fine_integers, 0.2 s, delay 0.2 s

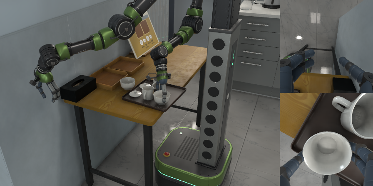R 129 277 52, 0 0 -100, 61 -79 0, 83, tips 0 -49 145, 12 51 147, -12 51 146. L 520 714 171, -2 -4 -100, 100 -1 -2, 52, tips 0 36 145, 12 -33 146, -12 -33 146. Base. Camera -438 1542 826, 43 -77 -48, -88 -47 -3
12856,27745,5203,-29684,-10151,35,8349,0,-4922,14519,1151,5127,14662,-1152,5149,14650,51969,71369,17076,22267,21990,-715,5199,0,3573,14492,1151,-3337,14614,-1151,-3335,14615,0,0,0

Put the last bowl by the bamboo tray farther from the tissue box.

13191,27391,7648,-29577,-10486,3,6849,0,-3439,14420,1151,3834,14657,-1151,3855,14649,51968,71382,17081,22268,21992,-711,5218,0,3600,14491,1151,-3348,14607,-1151,-3335,14607,0,-4,2
